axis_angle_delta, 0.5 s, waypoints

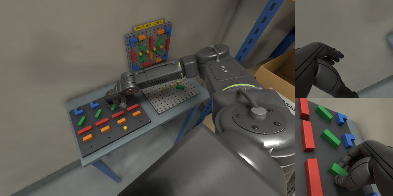R 507 -155 910, -1 0 -100, 80 60 -1, 11, tips 13 28 104, 20 51 105, 6 51 105, -8 34 54, -18 33 49. L 460 220 1209, 0 0 -100, -100 0 0, 81, tips 13 10 103, 18 -89 104, 3 -90 105, -11 -90 102, -24 -88 86. Base. Head -38 53. Camera 112 -46 1479, 47 -38 -80, -62 -78 0

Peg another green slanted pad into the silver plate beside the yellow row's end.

right position: 0.0 0.0 1.4; gripper: 0.0; thumb: 0.2 1.6 -0.6; index: -0.1 -0.9 -0.3; middle: -0.1 -0.8 -0.4; ring: 0.0 0.0 -0.4; little: 0.1 0.0 -0.4
left position: 0.0 0.0 0.0; rotation: 0.28 -0.95 0.13 0.1
base: 0.0 0.0 0.0
